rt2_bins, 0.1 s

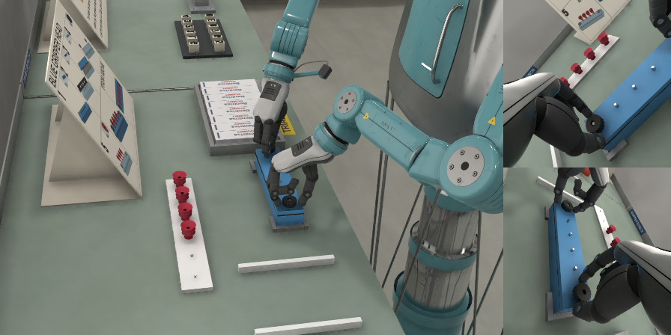R 364 -133 56, 0 0 -100, 62 79 0, 16, tips 9 25 124, 22 68 125, 6 44 69. L 364 58 57, 0 0 -100, -99 10 0, 17, tips 15 -25 124, 15 -69 125, 7 -43 75. Base. Camera 645 1083 805, -17 -82 -54, -98 18 3

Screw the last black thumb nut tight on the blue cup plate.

0 128 128 128 128 128 128 243 128 130 128 128 126 128 128 128 128 128 128 128 128 128 128 210 128 128 128 128 128 128 128 128 128 128 128 128
